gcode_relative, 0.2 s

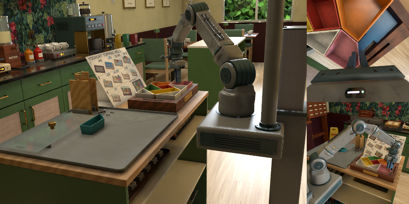R 463 -437 81, -7 6 -100, 71 -69 -9, 13. Base. Camera -136 1302 493, 38 -88 -28, -92 -39 -4

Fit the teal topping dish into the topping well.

G91 G1 X6.7 Y22.5 Z22.6 A0.1 B0.0 C1.5 S13.0
